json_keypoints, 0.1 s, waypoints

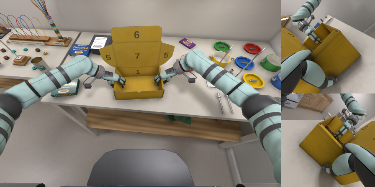R 513 -113 17, 0 13 -99, -1 99 13, 5, tips 12 40 103, 17 57 104, 3 58 104. L 499 122 14, 1 -15 -99, -11 98 -15, 25, tips 13 -26 103, 18 -63 106, 3 -64 106. Base. Head 0 52. Camera 119 0 552, 53 0 -85, 0 -100 0
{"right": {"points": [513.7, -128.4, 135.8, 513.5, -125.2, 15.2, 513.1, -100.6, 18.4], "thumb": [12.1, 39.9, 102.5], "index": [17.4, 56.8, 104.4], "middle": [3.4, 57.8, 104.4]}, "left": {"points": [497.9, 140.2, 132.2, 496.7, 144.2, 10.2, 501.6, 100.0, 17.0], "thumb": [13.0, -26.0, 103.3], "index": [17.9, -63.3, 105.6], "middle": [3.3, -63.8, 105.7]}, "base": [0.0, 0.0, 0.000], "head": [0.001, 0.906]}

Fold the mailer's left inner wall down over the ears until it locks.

{"right": {"points": [514.6, -133.7, 130.2, 514.1, -127.2, 9.9, 513.8, -107.4, 12.7], "thumb": [13.3, 45.7, 100.3], "index": [16.9, 48.1, 102.8], "middle": [3.7, 52.8, 103.2]}, "left": {"points": [497.6, 147.4, 125.9, 497.6, 138.7, 5.4, 500.8, 110.4, 10.9], "thumb": [15.0, -48.0, 95.3], "index": [17.0, -48.4, 101.6], "middle": [3.3, -55.8, 102.7]}, "base": [-0.1, -0.2, -0.001]}
